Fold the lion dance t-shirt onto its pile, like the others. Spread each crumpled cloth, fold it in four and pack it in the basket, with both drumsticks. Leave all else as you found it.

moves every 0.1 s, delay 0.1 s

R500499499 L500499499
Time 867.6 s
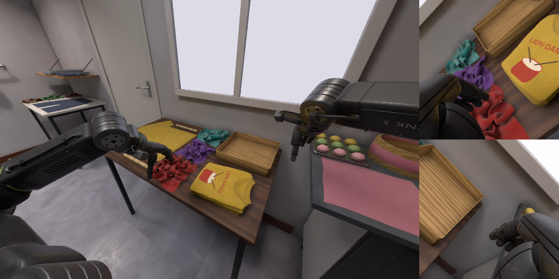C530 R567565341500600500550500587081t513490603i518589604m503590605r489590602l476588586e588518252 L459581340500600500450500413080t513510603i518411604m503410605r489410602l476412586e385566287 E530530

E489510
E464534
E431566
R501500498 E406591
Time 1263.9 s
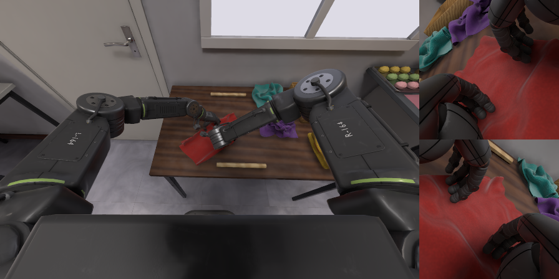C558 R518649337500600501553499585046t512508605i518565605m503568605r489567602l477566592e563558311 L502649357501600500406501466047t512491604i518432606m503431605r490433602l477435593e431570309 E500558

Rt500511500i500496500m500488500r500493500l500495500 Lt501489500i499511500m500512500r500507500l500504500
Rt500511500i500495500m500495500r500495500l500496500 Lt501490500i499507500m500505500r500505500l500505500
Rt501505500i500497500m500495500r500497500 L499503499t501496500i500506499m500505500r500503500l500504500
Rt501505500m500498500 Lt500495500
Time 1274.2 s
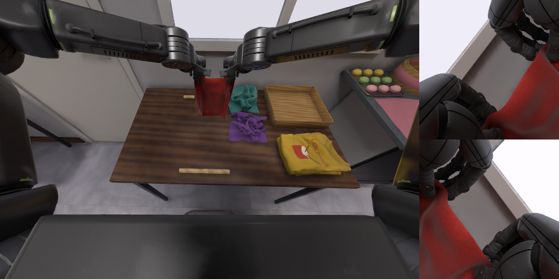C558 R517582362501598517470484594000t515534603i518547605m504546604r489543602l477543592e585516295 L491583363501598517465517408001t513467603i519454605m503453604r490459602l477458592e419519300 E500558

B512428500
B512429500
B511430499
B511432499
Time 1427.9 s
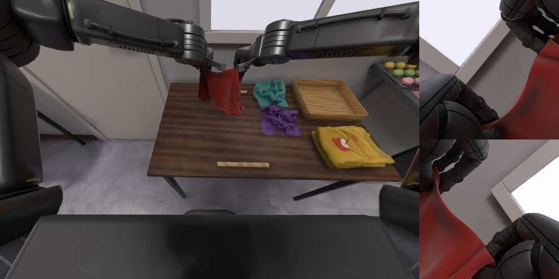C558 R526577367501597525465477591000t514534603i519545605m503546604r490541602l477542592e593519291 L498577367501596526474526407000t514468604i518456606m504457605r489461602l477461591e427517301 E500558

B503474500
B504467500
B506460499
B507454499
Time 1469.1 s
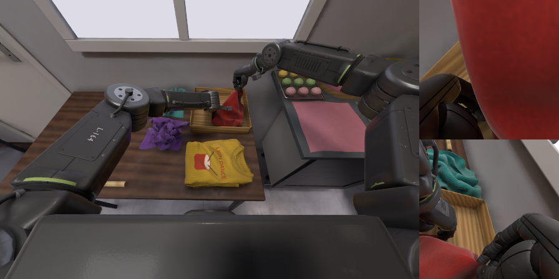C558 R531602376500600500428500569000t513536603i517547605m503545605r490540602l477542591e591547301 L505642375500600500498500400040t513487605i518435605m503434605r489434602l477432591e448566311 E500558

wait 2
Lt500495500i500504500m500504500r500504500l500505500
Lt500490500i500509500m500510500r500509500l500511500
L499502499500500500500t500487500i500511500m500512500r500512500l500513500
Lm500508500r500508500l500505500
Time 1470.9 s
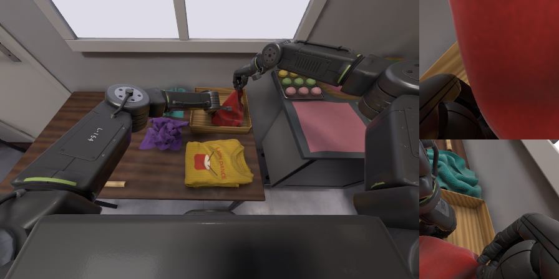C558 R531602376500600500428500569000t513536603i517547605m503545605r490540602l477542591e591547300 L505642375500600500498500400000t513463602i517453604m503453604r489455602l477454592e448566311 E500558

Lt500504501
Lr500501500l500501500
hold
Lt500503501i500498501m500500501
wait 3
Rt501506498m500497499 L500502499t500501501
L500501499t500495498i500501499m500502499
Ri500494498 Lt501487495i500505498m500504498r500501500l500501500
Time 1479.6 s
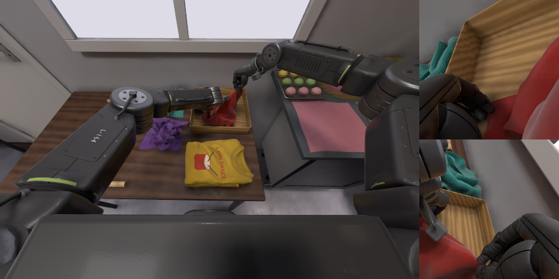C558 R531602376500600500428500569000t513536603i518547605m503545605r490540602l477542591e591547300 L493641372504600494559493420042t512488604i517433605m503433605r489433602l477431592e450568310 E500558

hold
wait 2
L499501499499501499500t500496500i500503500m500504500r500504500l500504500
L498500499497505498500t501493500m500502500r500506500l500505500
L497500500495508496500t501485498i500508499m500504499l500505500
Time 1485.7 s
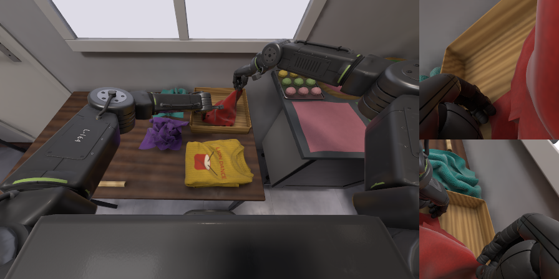C558 R531602376500600500428500569000t513536603i518547605m503545605r490540602l477542591e591547300 L491642373500600500522500403034t512484604i518437605m503438605r489437602l477436592e438568310 E500558

Lt501487497i500507499m500503499r500505500l500505500
Lt503476492i500512496m500506497r500504500l500504500
L499503499t503472489i499515495m500508497
Lm500507498r500503500l500503500
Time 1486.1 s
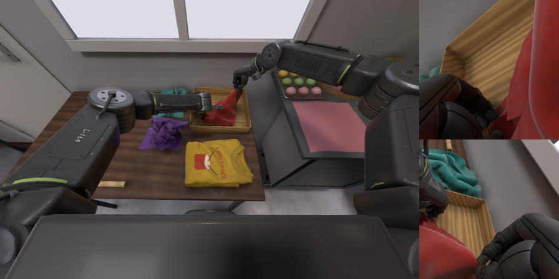C558 R531602376500600500428500569000t513536603i518547605m503545605r490540602l477542591e591547300 L491642373500600500522500403012t513470602i518446604m503445604r489445602l477444592e438568310 E500558

Lt501488495i500508498m500505499r500503500l500503500
L499501499i500509498r500503500l500503500
L499502499t502487494i500510497m500504499r500503500l500503500
Lt501489495i500510498r500503500l500503500
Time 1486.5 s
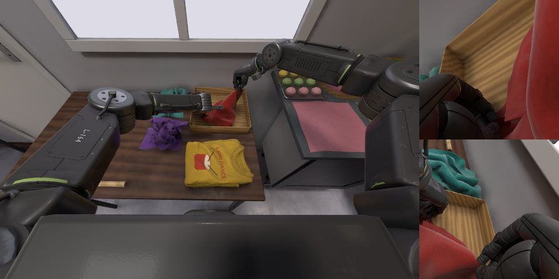C558 R531602376500600500428500569000t513536603i518547605m503545605r490540602l477542591e591547300 L491642373500600500522500403000t514461600i517450603m503451603r489449602l477448592e438568310 E500558

L499503499t501491497i500508498m500503500r500503500
Lt500494498i500506499l500502500
Lt500496499i499505499r500502500l500502500
Lt499500500i500503499m501501500r500502500l500502500
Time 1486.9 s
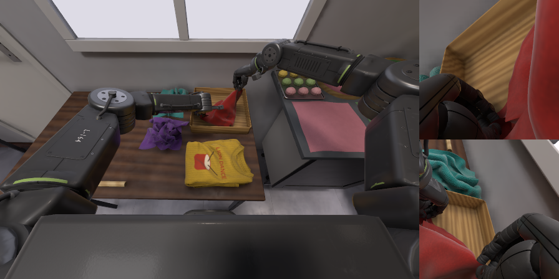C558 R531602376500600500428500569000t513536603i518547605m503545605r490540602l477542591e591547301 L491642373500600500522500403000t514462601i518451604m503451604r489453602l477451592e438568310 E500558

L500503498t499502501i500502500
Lt499503502i500501501m500500501l500501500
L500502498t499504502i500499501
Lr500501500l500501500
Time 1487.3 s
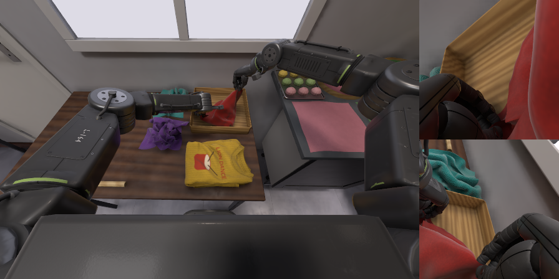C558 R531602376500600500428500569000t513536603i518547605m503545605r490540602l477542591e591547300 L491642373500600500522500403001t513466603i518452604m503452605r489454602l477453592e438568310 E500558

Lr500502500l500502500
Lt500503501
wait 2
L499502498t500502500
L499501498t500495499i500503500m500502500
Lt501488495i500506498m500504498
Lt502484493i499508497m500505498
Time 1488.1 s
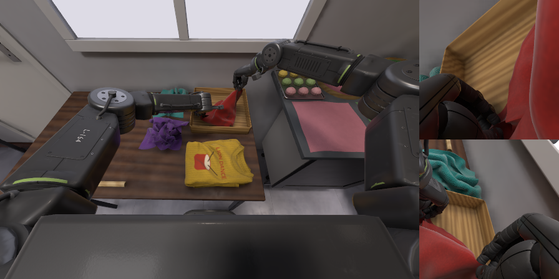C558 R531602376500600500428500569000t513536603i518547605m503545605r490540602l477542591e591547300 L491642373500600500522500403001t513466603i518452604m503452605r489456602l477455592e438568310 E500558

Li499508497
hold
L499500499
Li500509497
Lm501505498r500501500l500501500
Lt502485493
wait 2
R500495499 L499493499500501500500
R500490498 L499485499
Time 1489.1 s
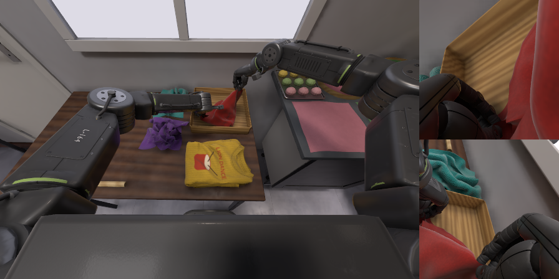C558 R531602376500600500428500569000t513536603i518547605m503545605r490540602l477542591e591547300 L491642373500600500522500403000t513464603i517453604m503453605r489457602l477456592e438568310 E500558

R500484498 L498475499500503500500
R500481497 L497468499500504500500
R501478497501501501500 L496462499500506500500
R502475497502501502500 L496459499500507500500e485475501
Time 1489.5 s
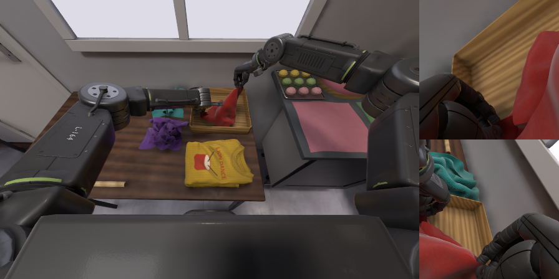C558 R531598376500600500428500569000t513536603i518547605m503545605r490540602l477542591e591545300 L491635373500600500519500402000t513464603i517453604m503453605r489457602l477456592e435565310 E500558

R502473497504502504500 L494455499501509500500
R503471496505503505500 L493453499502511500500
R502469496507504507500e513490490 L490450498504514500500
R503468496507504507500 L488448497506516500500
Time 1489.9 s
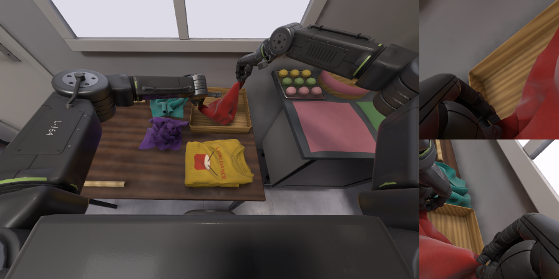C558 R532589375496600504430494571000t513536603i518547605m503545605r490540602l477542591e594542298 L489621373500600501510501401000t513464603i517453604m503453605r489457602l477456592e430557310 E500558

R502467496507504507500 L485445497507518500500
R502466496507503506500 L485444497508518500500
R502466496506503506500 L485442497508518499500e466472485
R503465496506503506500 L485442498508518499500e470473485
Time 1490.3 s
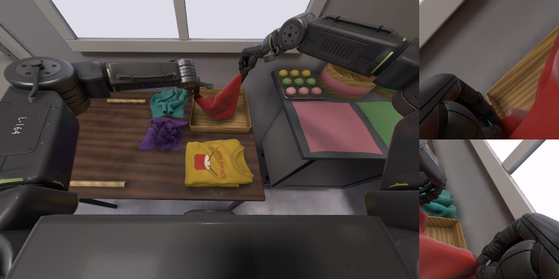C558 R533580375489599512433484573000t513536603i518547605m503545605r490540602l477542591e598540294 L485606373500600509492509401000t513464603i517453604m503453605r489457602l477456592e420549307 E500558

R503465496506503505500 L486441497508517498500e472474484
R503464497506503505500 L486441497508516498500e473477483
R502464497505502505500 L487441497508515497500e476478483
R502465497505502504500 L487442498508515497500
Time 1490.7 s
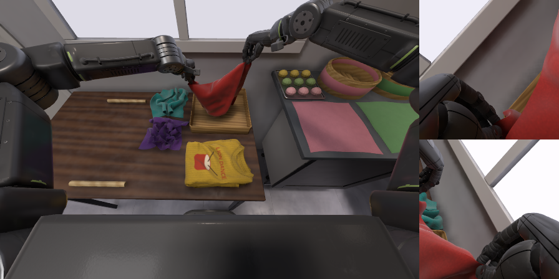C558 R534570374484597518437476574000t513536603i518547605m503545605r490540602l477542591e601537291 L481588372504598517475517405000t513464603i517453604m503453605r489457602l477456592e410540302 E500558

R502466497504502504500 L488443498508514497500
R501467497504503504500 L489444498508513497500
R501468497504503503500 L491445498507511497500
R501469497504502503500e501489495 L492448498506510497500
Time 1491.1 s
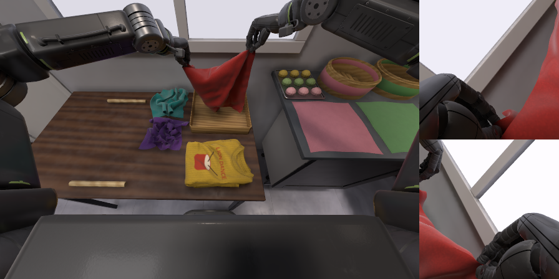C558 R534559374481595523440470574000t513536603i518547605m503545605r490540602l477542591e603534289 L478571373510597524462526411000t513464602i517453604m503453605r489457602l477456592e403535297 E500558

R502470497504502503500 L494451498506508497500
R502471497 L495453499505507497500
R502474497503502502500 L496457498505506497500e497489494
R501476497 L496460499504505497500e499488495
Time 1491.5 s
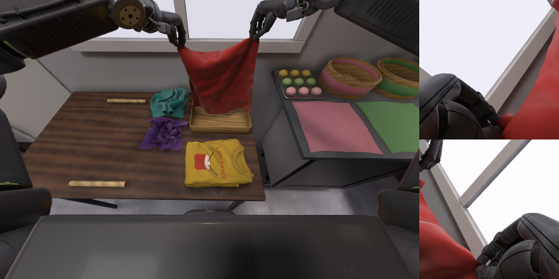C558 R535550374479594527442466574000t513536603i518547605m503545605r490540602l477542591e603531287 L476556373515595529455532417000t513464602i517454604m503453605r489457602l477456592e400531294 E500558

R501479498502502502500 L497465499504504498500
R500482498 L498469498503503498500
R500487498 L499478498
R500493498501500500500
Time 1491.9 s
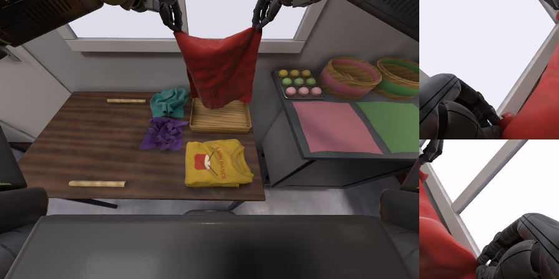C558 R535545373478593529444463574000t513536603i518547605m503545605r490540602l477542591e603529287 L475546373518593531453536420000t513464602i517454604m503453605r489457602l477456592e400528292 E500558

R500497499501500500500
hold
R500499499
hold
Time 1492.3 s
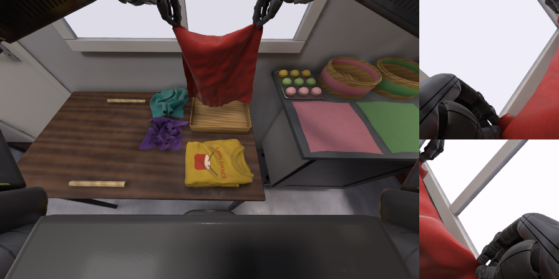C558 R535543373478593530444463574000t513536603i518547605m503545605r490540602l477542591e603528286 L475543373519593532452537420000t513464602i517454604m503453605r489457602l477456592e400527292 E500558

hold
hold
hold
hold
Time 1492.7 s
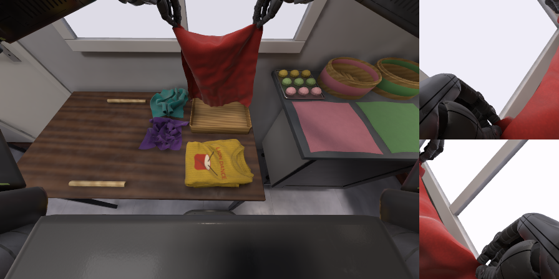C558 R535543373477593530444463574000t513536603i518547605m503545605r490540602l477542591e603528286 L475543373519593532452537420000t513464602i517454604m503453605r489457602l477456592e400527292 E500558

hold
hold
hold
R499499499 L498499499500497500500
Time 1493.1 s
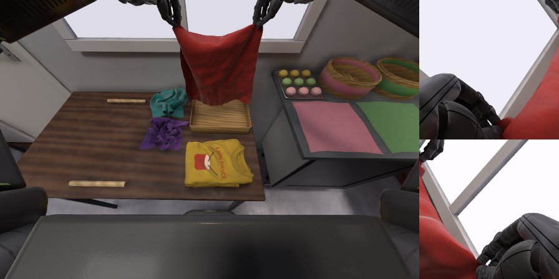C558 R535543373477593530444463574000t513536603i518547605m503545605r490540602l477542591e603528286 L475543373519593532452537420000t513464602i517454604m503453605r489457602l477456592e400527292 E500558

R499498499 L497498499500494500500
R498497500 L496497500500491500500
R498497500 L496496500500488500500
R497496500 L495496500500486500500
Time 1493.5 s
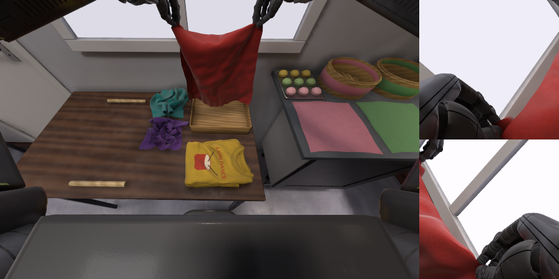C558 R535543374477593530444463574000t513536603i518547605m503545605r490540602l477542591e603528286 L474543373517593532457537418000t513464602i517454604m503453605r489457602l477456592e400526292 E500558

R497496500499500499500 L494495500500485501500
R496496500 L494495500500483501500
R496496500 L493495500500482501500
R496496501 L493495500500481501500
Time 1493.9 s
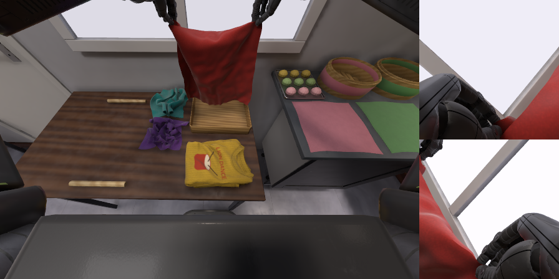C558 R534542374478593529444464574000t513536603i518547605m503545605r490540602l477542591e602528287 L472542373512593534471536412000t513464602i517453604m503453605r489457602l477456592e401524292 E500558

R496495501 L493494500500480500500
R496495501 L493494501499480500500e514486503
R495495501499500499500 L492495501499479500500
R495495501 L492495501499478500500
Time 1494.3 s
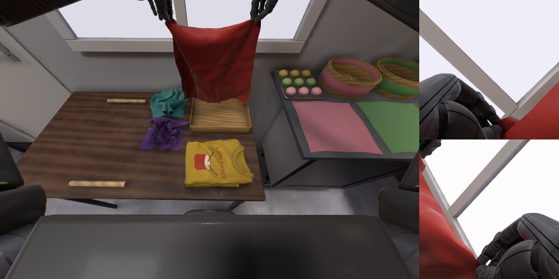C558 R533541375478593529444464574000t513536603i518547605m503545605r490540602l477542591e601527288 L470540374504593535489536407000t513464602i517453604m503453605r489457602l477456592e404521292 E500558

R495495501 L492495501499478501500e519484504
R495495502 L492495501499478500500e522480502
R495495501 L492495501499478500500e524476500
R495496501499500499500 L492495501499478500500e526475499
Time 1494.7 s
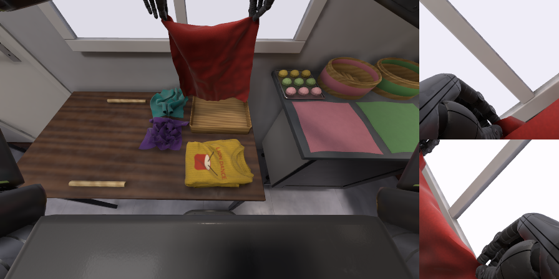C558 R531539376479594528443465575000t513536603i518547605m503545605r490540602l477542591e599526289 L467539375496594534511534407000t514464602i517453604m504453605r489457602l477456592e409516293 E500558

R495496501 L491495501498478500500e528475499
R495496502 L491495502498478500500e529477499
R495496502499500499500 L492495502498479500500e530479499
R495496502 L492495502498479500500e530481499
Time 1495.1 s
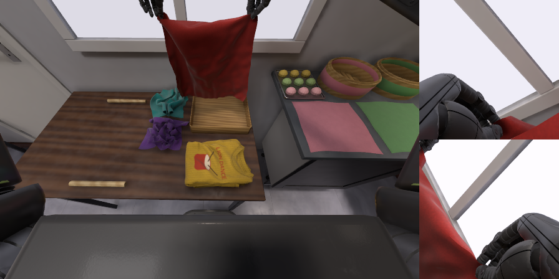C558 R530538376480594527443466575000t513536603i518547605m503545605r490540602l477542591e597525291 L465538376489595530532532411000t514463602i518453605m504454604r489457602l477456592e416509292 E500558

R495496502 L493495501499480499500e530483499
R496496501 L493496501499481499500e530484499
R496497501499500499500 L493497501499483499500e530485498
R496497501 L494496501499484499500e530487497
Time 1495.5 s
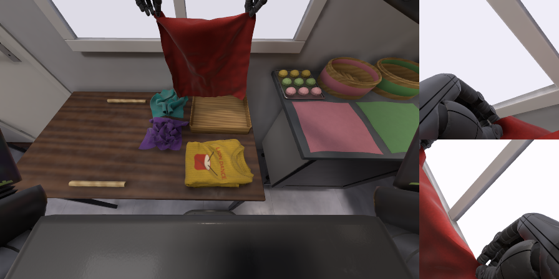C558 R529538377480595526443467575000t513536603i518547605m503545605r490540602l477542591e595524292 L462538376484595526550530419000t514463602i518453605m504454604r489457602l477456592e425503292 E500558

R496497501 L494497501499486499500e529489498
R496497500 L495496500499487499500e527491498
R497498500 L495497500499489499500e524494499
Le517496500
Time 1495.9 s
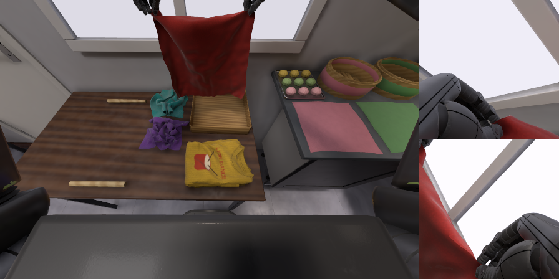C558 R528537378481595525443469576000t513536603i518547605m503545605r490540602l477542591e593524293 L461537377482596522562528427000t514463602i518453605m504454604r489457602l477456592e433499290 E500558

hold
hold
hold
hold
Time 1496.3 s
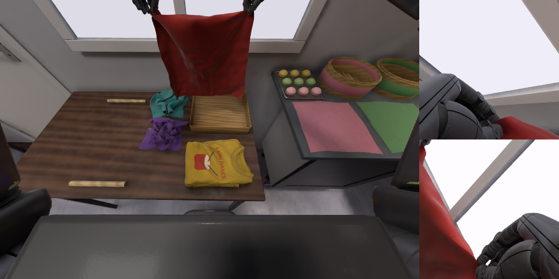C558 R527537378481595525443468576000t513536603i518547605m503545605r490540602l477542591e593523293 L460537377481596520565528430000t514463602i518453605m504454604r489457602l477456592e437498290 E500558

R499499499
hold
hold
B500501500
B499506500
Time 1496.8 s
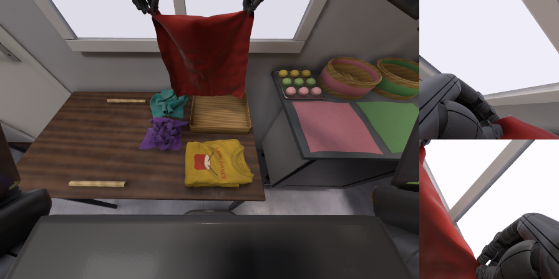C558 R527537378481595525443468576000t513536603i518547605m503545605r490540602l477542591e593523293 L460537377481596520565528430000t514463602i518453605m504454604r489457602l477456592e437497290 E500558

B498514500
B497522501
B496529501
B495537501
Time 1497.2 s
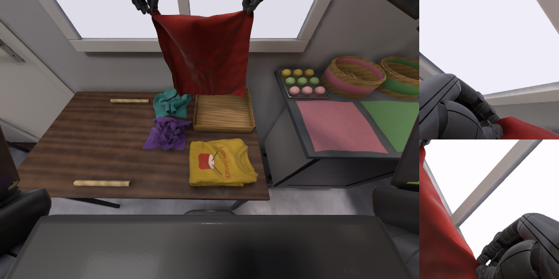C558 R527537378481595525443468576000t513536603i518547605m503545605r490540602l477542591e593523293 L459537377481596520565528430000t514463602i518453605m504454604r489457602l477456592e437497290 E500558

B495544501
B494550501
B493556501
B492561501
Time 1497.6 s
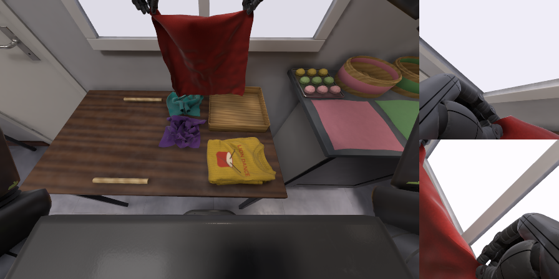C558 R527537378481595525443468576000t513536603i518547605m503545605r490540602l477542591e595523293 L460537377481596520565528430000t514463602i518453605m504454604r489457602l477456592e439497290 E500558

B492565502
B491569502
B490572502
B490574501
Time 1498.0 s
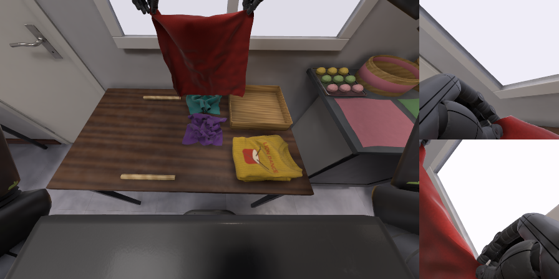C558 R527537378481595525443468576000t513536603i518547605m503545605r490540602l477542591e596523293 L460537377481596520565528430000t514463602i518453605m504454604r489457602l477456592e440497290 E500558

B490575502
B491576502
B491575502
B491574501
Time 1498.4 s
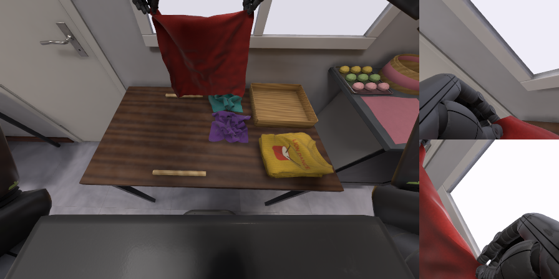C558 R527537378481595525443468576000t513536603i518547605m503545605r490540602l477542591e593523293 L460537377481596520565528430000t514463602i518453605m504454604r489457602l477456592e437497290 E500558

B490572502
B491568502
B492564502
B492560501
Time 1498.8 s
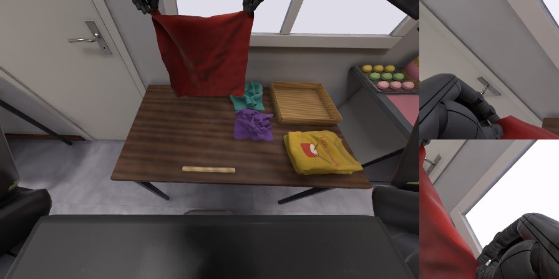C558 R527537378481595525443469576000t513536603i518547605m503545605r490540602l477542591e597523293 L460537377481596520565528430000t514463602i518453605m504454604r489457602l477456592e441497290 E500558

B493555501
B494548501
B495542501
B495535501
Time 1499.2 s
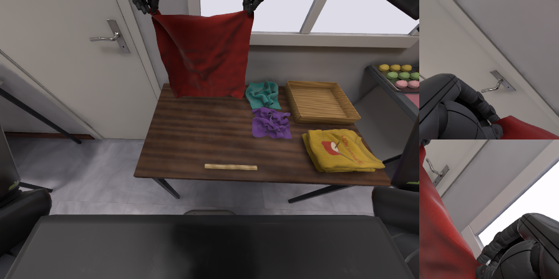C558 R528537378481595525443469576000t513536603i518547605m503545605r490540602l477542591e596523293 L460537377482596520565527430000t514463602i518453605m504454604r489457602l477456592e440498290 E500558

B496528500
B497520500
B499512500
hold
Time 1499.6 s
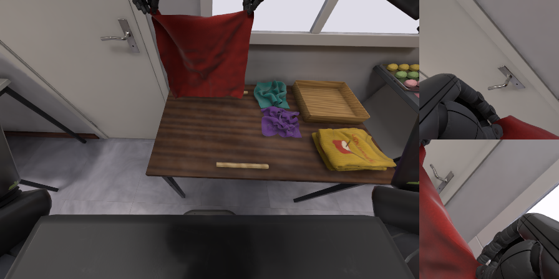C558 R528537378481595525443469576000t513536603i518547605m503545605r490540602l477542591e594523293 L460537377482596520565528430000t514463602i518453605m504454604r489457602l477456592e438498290 E500558

hold
hold
hold
hold
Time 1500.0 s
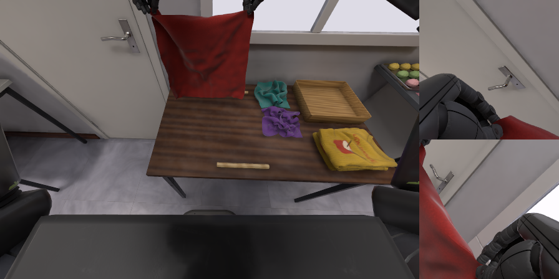C558 R527537378481595525443468576000t513536603i518547605m503545605r490540602l477542591e592523293 L460537377481596520565528430000t514463602i518453605m504454604r489457602l477456592e436498290 E500558

hold
hold
hold
hold
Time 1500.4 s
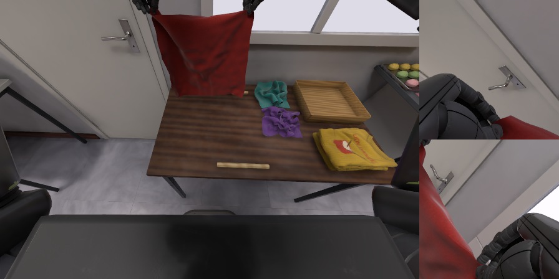C558 R527537378481595525443468576000t513536603i518547605m503545605r490540602l477542591e593523293 L460537377481596520565528430000t514463602i518453605m504454604r489457602l477456592e437497290 E500558

hold
hold
hold
hold
